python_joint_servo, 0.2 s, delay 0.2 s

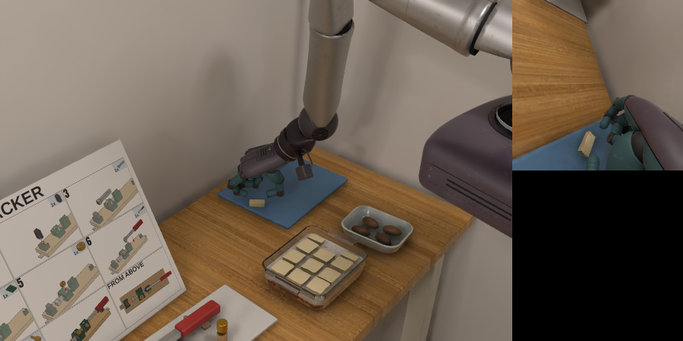R joints -19 78 -13 93 -37 -36 4, 560 119 28, 18 -15 -97, 64 77 -1, 23, tips 17 20 107, 17 73 108, 6 43 74, -10 40 66, -22 39 59. Torso joints 933. Camera -405 953 935, 63 -54 -55, -64 -77 3
arm.servo_j([-0.329, 1.360, -0.230, 1.622, -0.638, -0.632, 0.068])
arm.gripper.move(0.023)
arm.move_thumb(0.017, 0.020, 0.107)
arm.move_index(0.017, 0.073, 0.108)
arm.move_middle(0.006, 0.043, 0.074)
arm.move_ring(-0.010, 0.040, 0.066)
arm.move_little(-0.022, 0.039, 0.059)
torso.move(0.933)

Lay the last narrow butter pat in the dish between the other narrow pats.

arm.servo_j([-0.333, 1.381, -0.232, 1.609, -0.618, -0.637, 0.059])
arm.move_little(-0.021, 0.039, 0.059)
